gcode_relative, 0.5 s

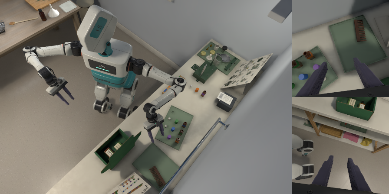R 411 -143 222, 12 45 -88, 97 -26 0, 39. L 449 512 171, 29 38 -88, 80 -60 0, 74. Base. Camera 909 484 1487, -48 -9 -87, -30 95 7

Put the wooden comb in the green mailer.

T2 G91 G1 X106.0 Y31.6 Z-32.1 A1.2 B-0.8 C-2.6 S74.2
